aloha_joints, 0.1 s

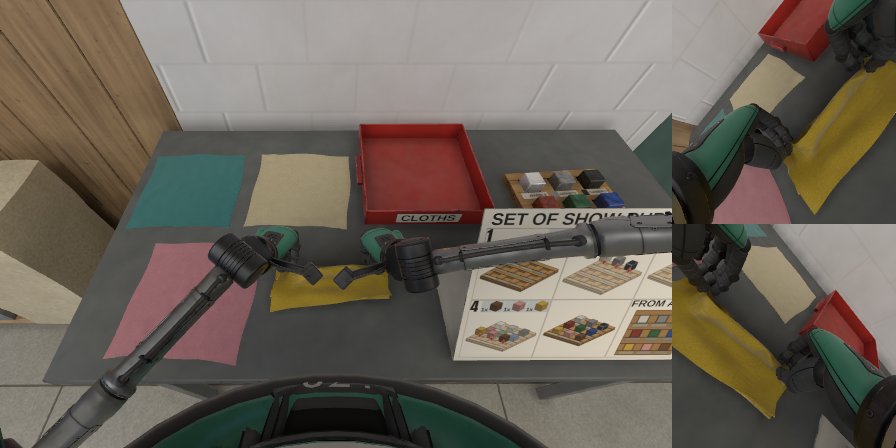R joints 70 41 -116 112 13 -56 92, 383 -75 35, 0 -1 -100, 97 26 0, 0, tips 16 43 122, 21 56 126, 4 53 124, -12 49 122, -28 51 109. L joints -2 25 -32 114 3 -64 26, 386 99 39, -1 1 -100, -97 25 1, 0, tips 16 -43 122, 22 -56 125, 5 -55 124, -12 -51 122, -28 -53 110. Torso joints 392. Base. Head 0 54. Camera 79 0 620, 58 0 -82, 0 -100 0
[-0.042, 0.439, -0.560, 1.986, 0.058, -1.110, 0.460, 0.00, 0.016, -0.043, 0.122, 0.022, -0.056, 0.125, 0.005, -0.055, 0.124, -0.012, -0.051, 0.122, -0.028, -0.053, 0.110, 1.214, 0.712, -2.023, 1.961, 0.234, -0.980, 1.600, 0.00, 0.016, 0.043, 0.122, 0.021, 0.056, 0.126, 0.004, 0.053, 0.124, -0.012, 0.049, 0.122, -0.028, 0.051, 0.109, 0.392, 0.000, 0.000, 0.000, -0.001, 0.942]

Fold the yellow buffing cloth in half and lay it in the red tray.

[-0.025, 0.429, -0.562, 1.946, 0.063, -1.088, 0.454, 0.00, 0.018, -0.064, 0.112, 0.020, -0.041, 0.119, 0.005, -0.049, 0.121, -0.012, -0.051, 0.122, -0.028, -0.054, 0.110, 1.223, 0.690, -2.042, 1.921, 0.235, -0.952, 1.615, 0.00, 0.018, 0.064, 0.112, 0.020, 0.040, 0.119, 0.005, 0.047, 0.121, -0.012, 0.050, 0.122, -0.028, 0.051, 0.109, 0.392, 0.000, 0.000, 0.000, -0.004, 0.940]
